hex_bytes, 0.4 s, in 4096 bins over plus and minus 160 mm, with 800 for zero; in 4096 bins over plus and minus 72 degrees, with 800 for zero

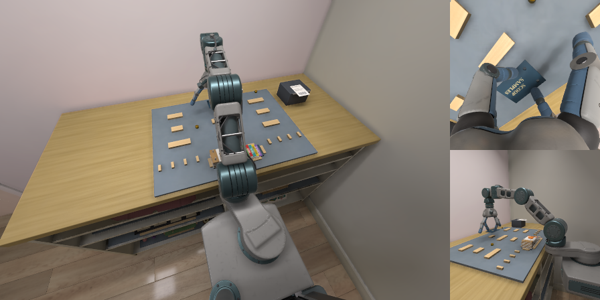R -59 503 702, 0 100 0, -28 0 96, 43, tips 0 -31 158, 112 0 147, 0 31 158, -111 0 148. Base. Head -17 53. Camera 1544, 0 80 60, 100 0 0

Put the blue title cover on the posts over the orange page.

879577744800800800D32800800800800800800800800800800800800800800800800800
